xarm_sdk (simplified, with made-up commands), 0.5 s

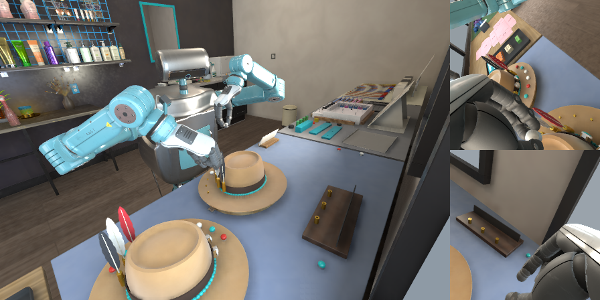R 562 -260 1062, -14 40 -91, 94 34 0, 9, tips 16 30 124, 16 64 125, 7 44 74. L 391 -17 1075, 5 3 -100, -7 100 2, 10, tips 15 -34 124, 24 -58 126, 6 -59 125. Base. Camera 911 -547 1320, -64 63 -44, 72 69 -6
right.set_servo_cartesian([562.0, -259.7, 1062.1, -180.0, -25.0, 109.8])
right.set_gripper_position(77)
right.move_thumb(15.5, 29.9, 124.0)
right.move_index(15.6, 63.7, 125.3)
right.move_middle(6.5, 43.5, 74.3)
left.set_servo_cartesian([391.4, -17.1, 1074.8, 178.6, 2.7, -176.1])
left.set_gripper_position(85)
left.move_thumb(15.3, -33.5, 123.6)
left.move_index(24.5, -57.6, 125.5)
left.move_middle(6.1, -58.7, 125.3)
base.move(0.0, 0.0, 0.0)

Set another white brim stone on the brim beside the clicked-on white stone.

right.set_servo_cartesian([561.8, -259.6, 1062.1, -180.0, -25.0, 109.8])
right.set_gripper_position(82)
right.move_thumb(15.3, 30.4, 124.0)
right.move_index(15.5, 63.5, 125.3)
right.move_middle(6.5, 43.6, 74.5)
left.set_servo_cartesian([330.1, -120.3, 1022.3, 179.5, 0.8, -194.0])
left.set_gripper_position(0)
left.move_thumb(16.0, -43.6, 120.9)
left.move_index(23.1, -51.8, 123.5)
left.move_middle(5.9, -52.8, 123.0)
base.move(0.0, -0.1, 0.0)
